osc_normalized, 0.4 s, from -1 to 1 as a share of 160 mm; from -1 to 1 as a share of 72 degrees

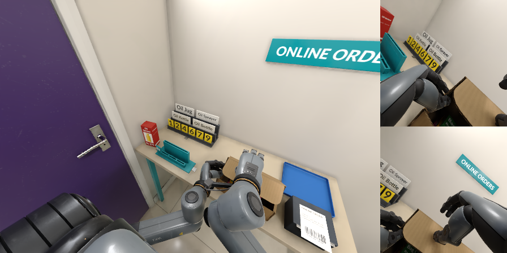R 471 12 215, 58 -3 -81, 81 -3 58, 45, tips 16 16 124, 26 77 124, 6 77 125, -15 78 121. L 493 85 122, 75 -60 -27, -63 -78 1, 5, tips 17 -34 124, 24 -56 124, 6 -55 125, -13 -54 120. Base. Camera 125 43 611, 69 40 -60, 50 -87 0

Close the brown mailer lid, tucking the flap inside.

[0.000, 0.000, 0.000, 0.000, 0.000, 0.000, 0.05, 0.000, 0.000, 0.000, 0.000, 0.000, 0.000, 0.000, 0.000, 0.000, 0.000, 0.000, 0.000, 0.003, 0.011, 0.003, 0.000, 0.000, 0.000, 0.90, 0.000, 0.039, 0.007, 0.005, -0.030, 0.006, 0.000, -0.026, 0.009, 0.000, 0.000, 0.000, 0.000, 0.000, 0.000]
